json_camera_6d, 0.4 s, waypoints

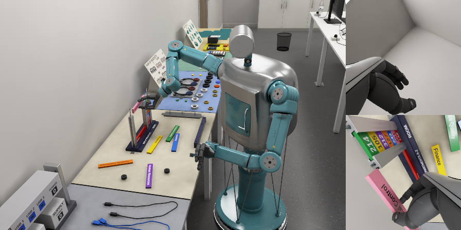R -186 -64 1773, -99 11 -5, 7 88 46, 13, tips 13 27 124, 15 65 125, 7 45 63. L 107 201 1283, -25 61 -75, 12 79 61, 32, tips 14 -23 125, 21 -70 125, 4 -70 125. Base. Camera 1005, -6 -88 -47
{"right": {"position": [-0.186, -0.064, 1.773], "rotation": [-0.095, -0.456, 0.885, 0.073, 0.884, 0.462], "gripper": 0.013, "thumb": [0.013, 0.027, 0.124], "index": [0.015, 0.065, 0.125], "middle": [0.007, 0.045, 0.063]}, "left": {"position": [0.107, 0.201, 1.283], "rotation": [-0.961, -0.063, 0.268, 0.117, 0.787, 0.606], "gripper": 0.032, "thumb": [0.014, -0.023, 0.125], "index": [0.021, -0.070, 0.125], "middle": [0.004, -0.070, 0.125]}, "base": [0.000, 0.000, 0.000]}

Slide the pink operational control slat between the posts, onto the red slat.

{"right": {"position": [-0.198, -0.062, 1.778], "rotation": [-0.095, -0.455, 0.885, 0.075, 0.883, 0.462], "gripper": 0.000, "thumb": [0.015, 0.038, 0.122], "index": [0.017, 0.053, 0.122], "middle": [0.007, 0.045, 0.063]}, "left": {"position": [0.107, 0.201, 1.283], "rotation": [-0.961, -0.063, 0.268, 0.117, 0.787, 0.605], "gripper": 0.032, "thumb": [0.014, -0.023, 0.125], "index": [0.021, -0.070, 0.125], "middle": [0.005, -0.070, 0.125]}, "base": [0.000, 0.000, 0.000]}
